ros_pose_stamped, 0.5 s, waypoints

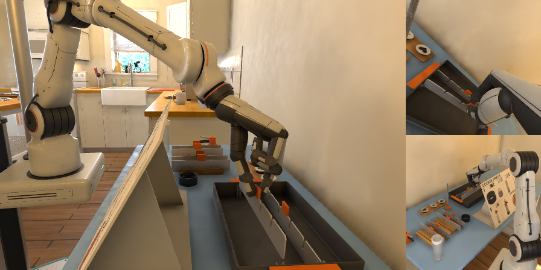R 590 -441 101, -4 -25 -97, 97 -23 2, 0, tips 21 56 176, 23 77 178, 9 64 89, -15 61 79, -31 59 72. Camera 372 -891 332, 21 95 -24, 98 -21 2
pose: {position: {x: 0.5895, y: -0.4412, z: 0.1009}, orientation: {x: 0.779, y: 0.614, z: -0.095, w: 0.088}}
gripper: {position: 0.0000}
thumb: {thumb_x: 0.0214, thumb_y: 0.0559, thumb_z: 0.1763}
index: {index_x: 0.0231, index_y: 0.0773, index_z: 0.1780}
middle: {middle_x: 0.0091, middle_y: 0.0641, middle_z: 0.0889}
ring: {ring_x: -0.0146, ring_y: 0.0609, ring_z: 0.0793}
little: {little_x: -0.0311, little_y: 0.0593, little_z: 0.0718}

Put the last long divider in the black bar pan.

pose: {position: {x: 0.5897, y: -0.4389, z: 0.0891}, orientation: {x: 0.779, y: 0.614, z: -0.091, w: 0.087}}
gripper: {position: 0.0005}
thumb: {thumb_x: 0.0234, thumb_y: 0.0730, thumb_z: 0.1704}
index: {index_x: 0.0261, index_y: 0.0599, index_z: 0.1712}
middle: {middle_x: 0.0091, middle_y: 0.0640, middle_z: 0.0887}
ring: {ring_x: -0.0149, ring_y: 0.0614, ring_z: 0.0790}
little: {little_x: -0.0302, little_y: 0.0587, little_z: 0.0726}
